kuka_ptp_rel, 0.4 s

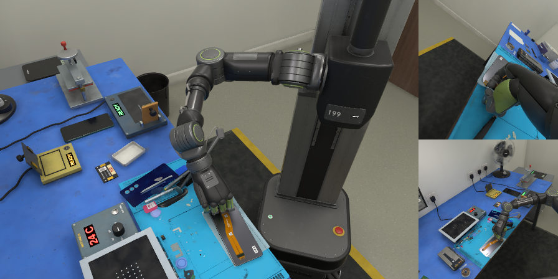R joints 128 99 47 105 -66 -62 -40, 419 -284 766, -10 12 -99, 74 67 0, 0, tips 19 42 97, 22 61 96, 7 50 69, -12 47 62, -26 44 57. Torso joints 618. Camera 934 -178 1502, -70 -19 -69, -26 97 -1

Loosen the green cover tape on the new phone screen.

PTP_REL {A1 -0.04, A2 0.55, A3 0.20, A4 0.20, A5 -0.26, A6 -0.31, A7 -0.11}
